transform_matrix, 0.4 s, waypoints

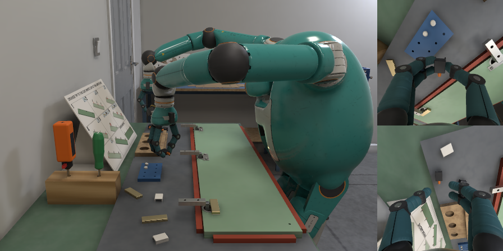R 570 -361 116, 0 0 -100, -98 18 0, 34, tips 0 -26 145, 12 25 147, -12 25 147. L 477 153 98, 0 0 -100, -77 -64 0, 15, tips 0 16 145, 12 -16 146, -12 -16 146. Base. Camera 421 1135 461, -2 -96 -27, -100 2 1
right matrix: -0.179 -0.984 -0.004 0.570 -0.984 0.179 0.004 -0.361 -0.003 0.005 -1.000 0.116; gripper: 0.034; thumb: 0.000 -0.026 0.145; index: 0.012 0.025 0.147; middle: -0.012 0.025 0.147
left matrix: 0.640 -0.769 0.003 0.477 -0.769 -0.640 -0.001 0.153 0.003 -0.002 -1.000 0.098; gripper: 0.015; thumb: 0.000 0.016 0.145; index: 0.012 -0.016 0.146; middle: -0.012 -0.016 0.146
base: 0.000 0.000 0.000

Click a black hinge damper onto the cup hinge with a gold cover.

right matrix: -0.179 -0.984 -0.004 0.570 -0.984 0.179 0.003 -0.361 -0.002 0.005 -1.000 0.116; index: 0.012 0.025 0.146
left matrix: 0.910 -0.415 -0.002 0.414 -0.415 -0.910 0.003 0.283 -0.003 -0.001 -1.000 0.108; gripper: 0.001; thumb: 0.000 -0.011 0.130; index: 0.012 0.007 0.136; middle: -0.012 0.007 0.136
